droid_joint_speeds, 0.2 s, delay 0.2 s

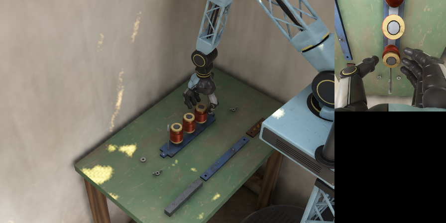R joints -7 47 1 122 -4 11 8, 575 71 925, -1 0 -100, 100 7 -1, 62, tips 0 -43 176, 30 42 178, 0 42 178, -30 42 178. Torso joints 700. Camera -344 1143 2269, 52 -49 -70, -69 -72 -1

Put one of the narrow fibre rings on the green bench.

[0.00, 0.00, 0.00, 0.00, 0.00, 0.00, 0.00, 0.65, 0.000, 0.030, 0.000, 0.000, -0.030, 0.000, 0.000, -0.025, 0.000, 0.000, -0.026, -0.002, 0.000]
